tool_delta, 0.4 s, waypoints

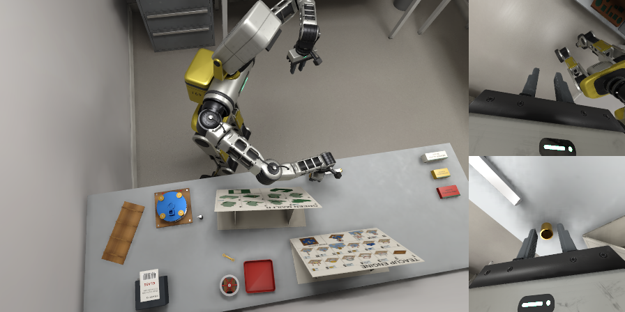R 410 1302 408, 0 100 1, -30 0 -95, 40. L 294 1001 808, 0 100 0, -92 0 -39, 31. Base. Camera 1329, 1 93 36, 100 -2 0

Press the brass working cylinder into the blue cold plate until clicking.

R499500501500501501460 L501500500500500500500 B500500500
